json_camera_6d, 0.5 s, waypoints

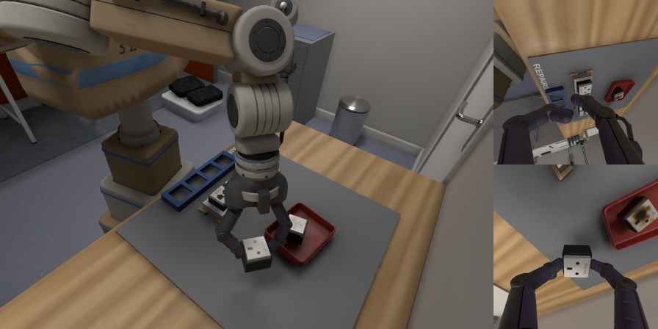R 13 137 453, 0 87 49, 97 -12 23, 36, tips 0 -25 145, 0 28 146. L 55 -136 708, -15 97 21, 78 25 -57, 0, tips 0 0 146, 0 -12 108. Base. Camera 497, 6 -75 -66
{"right": {"position": [0.013, 0.137, 0.453], "rotation": [-0.261, -0.470, 0.843, 0.965, -0.123, 0.230], "gripper": 0.036, "thumb": [0.000, -0.025, 0.145], "index": [0.000, 0.028, 0.146]}, "left": {"position": [0.055, -0.136, 0.708], "rotation": [0.605, -0.079, 0.792, 0.782, 0.246, -0.573], "gripper": 0.000, "thumb": [0.000, 0.000, 0.146], "index": [0.000, -0.012, 0.108]}, "base": [0.000, 0.000, 0.000]}

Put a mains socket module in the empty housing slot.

{"right": {"position": [0.011, 0.096, 0.502], "rotation": [-0.757, -0.298, 0.581, 0.647, -0.471, 0.600], "gripper": 0.022, "thumb": [0.000, 0.014, 0.123], "index": [0.000, -0.028, 0.109]}, "left": {"position": [0.055, -0.136, 0.708], "rotation": [0.606, -0.079, 0.792, 0.782, 0.245, -0.573], "gripper": 0.000, "thumb": [0.000, 0.000, 0.146], "index": [0.000, -0.012, 0.108]}, "base": [0.000, 0.000, 0.000]}
